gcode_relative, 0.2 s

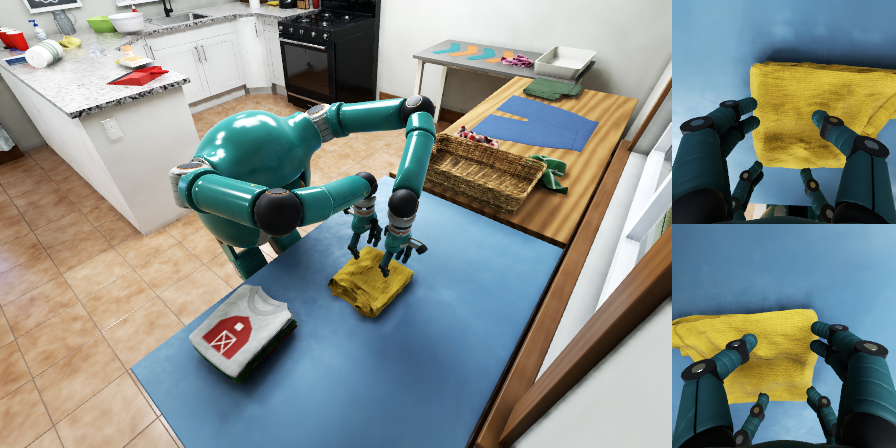R 400 84 832, 4 2 -100, 0 100 2, 59, tips 0 -39 145, 12 37 147, -12 38 147. L 508 86 834, -3 3 -100, 0 -100 -3, 59, tips 0 40 145, 12 -37 147, -12 -35 147. Base. Camera 838 -491 1574, -52 54 -66, 73 68 -3

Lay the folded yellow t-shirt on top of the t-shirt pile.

T1 G91 G1 X1.1 Y-20.5 Z5.8 A1.6 B1.1 C0.0 S56.0
T2 G91 G1 X9.6 Y-20.1 Z5.8 A1.5 B-1.2 C0.0 S56.4
